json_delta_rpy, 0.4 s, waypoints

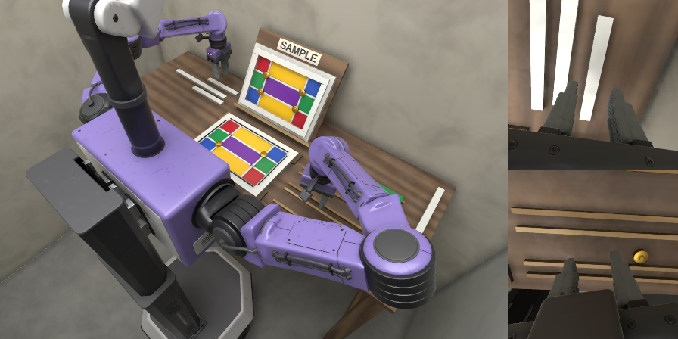R 342 -274 73, 0 1 -100, 26 -96 -1, 41. L 612 374 75, 0 0 -100, 100 3 0, 38. Base. Camera -132 -449 819, 47 40 -79, 65 -76 0

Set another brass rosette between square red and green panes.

{"right": {"position": {"x": -14.8, "y": -81.0, "z": -13.0}, "rotation": {"roll": -0.4, "pitch": 0.1, "yaw": -14.1}}, "left": {"position": {"x": 0.1, "y": -1.5, "z": 1.0}, "rotation": {"roll": 0.2, "pitch": -0.1, "yaw": 0.0}}, "base": {"forward": 0.1, "left": 0.0, "turn_left": 0.0}}
